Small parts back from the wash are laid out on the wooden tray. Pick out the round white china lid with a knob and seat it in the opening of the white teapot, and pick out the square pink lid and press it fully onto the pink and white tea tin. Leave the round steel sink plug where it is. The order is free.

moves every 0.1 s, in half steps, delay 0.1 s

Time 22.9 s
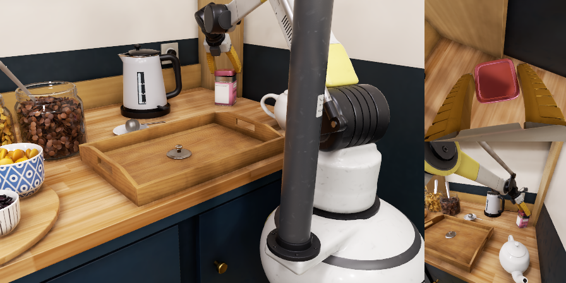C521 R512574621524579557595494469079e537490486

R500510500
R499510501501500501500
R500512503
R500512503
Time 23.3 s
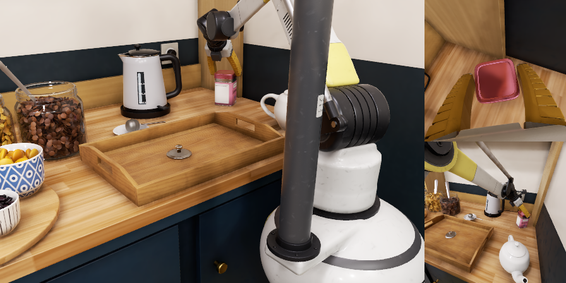C521 R512576621521575562595500468079e538489485

R499510501
R499508501
hold
R500500500
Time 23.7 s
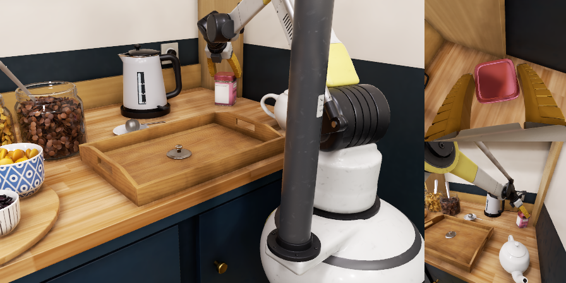C521 R512577621521575562595500468079e538490486

hold
hold
hold
hold
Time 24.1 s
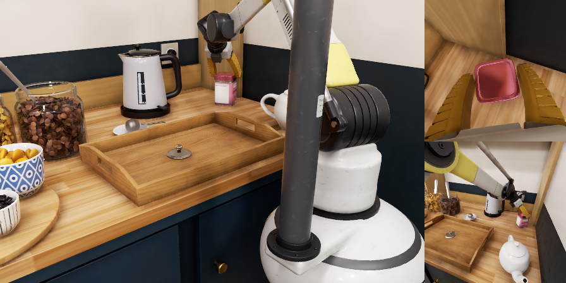C521 R512577621521575562595500468079e538489486

hold
R499502501501500501517
hold
hold
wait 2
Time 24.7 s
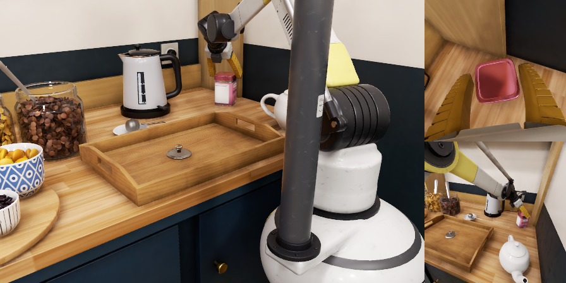C521 R512577621520575563595501468093e538489486

hold
R500494500
R500484500
R501476499
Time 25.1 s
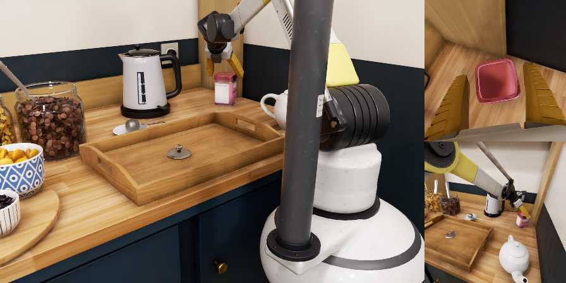C521 R512576621520575563595501468096e538489485

R501474501
R501476504501500499460
R501484504501500499460
R501492501500500500460
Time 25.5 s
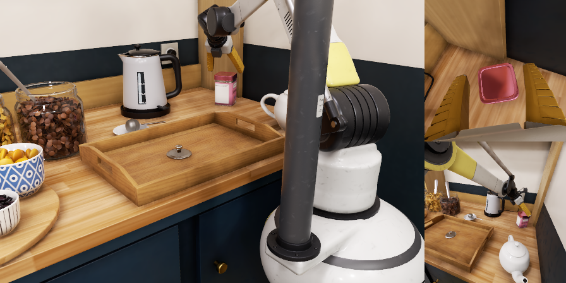C521 R512572621521575563595500468096e539488484

hold
R500500500
R500504500500500500460
R500506500500500500460
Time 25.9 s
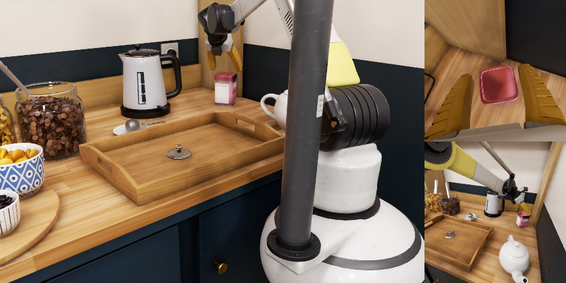C521 R512571621521575563595500468058e539488484

R500510500500500500460
R500512500500500500461
R500512500
R499512501
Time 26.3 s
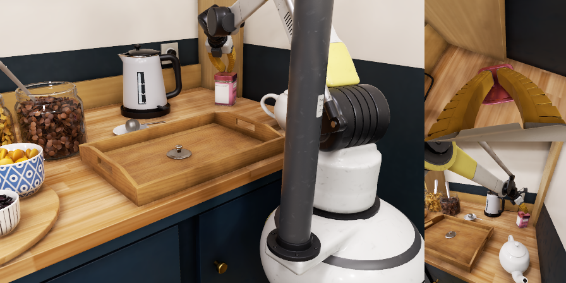C521 R512573621521575563595500468000e538488485

R500512503
R500512503
R498516504
R500520506
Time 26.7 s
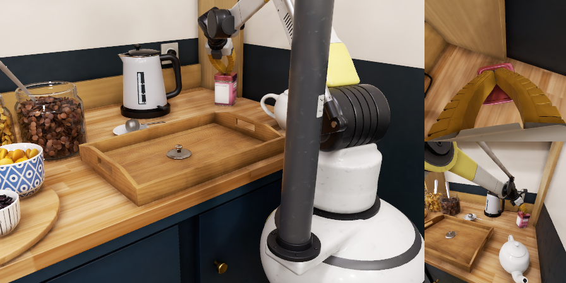C521 R512574622521575563595500468000e538489485

R498522507
R498524507
hold
hold
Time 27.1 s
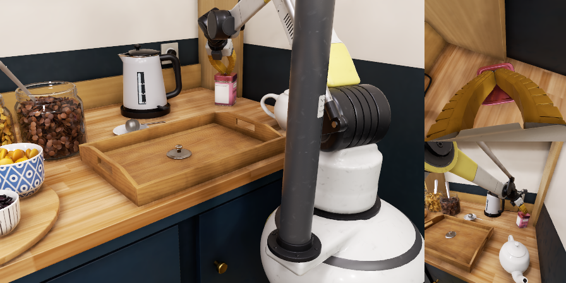C521 R513575622521575563595500468000e538489486

R498514504
R497506503
R499498501
R499486499500500500540
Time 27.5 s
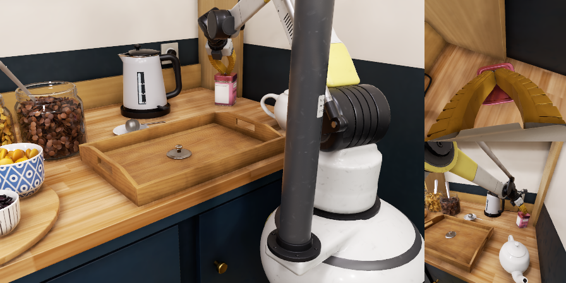C521 R512574621521575563595500468000e538489485

R497468494500500500540
R495450486500500500540
R491440470500500500540
R486436456501500499540
